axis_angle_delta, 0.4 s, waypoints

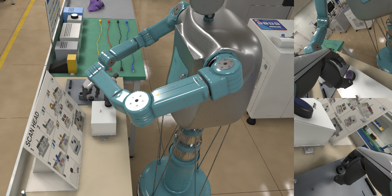R 491 -214 825, 0 0 -100, 89 45 0, 26, tips 15 18 125, 15 75 125, 6 44 74. L 406 -72 943, 0 0 -100, 44 90 0, 50, tips 15 -14 124, 24 -78 125, 6 -80 125. Base. Camera 479 917 1775, -19 -74 -64, -98 17 9

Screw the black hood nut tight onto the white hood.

right position: 0.0 0.0 0.0; gripper: 1.8; thumb: 0.0 0.6 0.0; index: 0.0 -0.5 0.0; middle: 0.0 0.0 -0.1
left position: 0.0 0.0 0.2; rotation: -0.59 0.81 0.01 0.4; gripper: 4.9; thumb: 0.0 -0.1 0.0; index: 0.0 -0.1 0.0; middle: 0.0 0.1 0.0
base: 0.0 0.0 0.0
